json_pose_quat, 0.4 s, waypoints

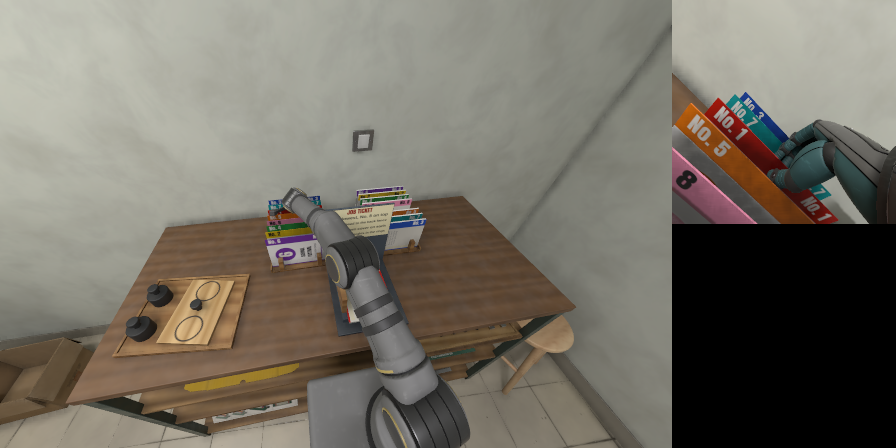R 735 185 148, 29 0 -96, 96 -1 29, 13, tips 13 27 105, 18 52 105, 3 51 105. Base. Camera 23 145 695, 73 -13 -67, -17 -99 0
{"arm": {"position": [0.735, 0.185, 0.148], "rotation": [0.103, 0.702, 0.697, 0.102], "gripper": 0.013, "thumb": [0.013, 0.027, 0.105], "index": [0.018, 0.052, 0.105], "middle": [0.003, 0.051, 0.105]}, "base": [0.000, 0.000, 0.000]}

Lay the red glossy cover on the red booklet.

{"arm": {"position": [0.735, 0.185, 0.146], "gripper": 0.006, "thumb": [0.013, 0.032, 0.105], "index": [0.018, 0.048, 0.105], "middle": [0.003, 0.048, 0.105]}}
